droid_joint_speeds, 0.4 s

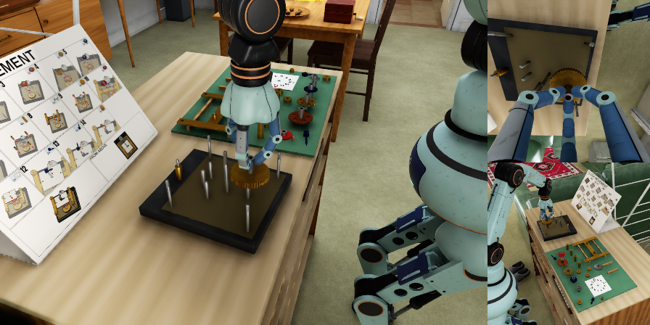R joints -37 24 99 -6 50 -109, 388 305 121, 0 1 -100, -86 50 1, 10, tips 0 -14 146, 11 6 146, -11 6 145. Torso joints 268. Base. Camera 240 786 500, 25 -75 -61, -95 -31 -1

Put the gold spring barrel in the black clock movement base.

[-0.01, 0.02, -0.01, -0.04, 0.00, 0.04, 1.00, 0.000, 0.000, 0.000, 0.000, 0.000, 0.000, 0.000, 0.000, 0.000, 0.000, 0.000, 0.000, 0.000]
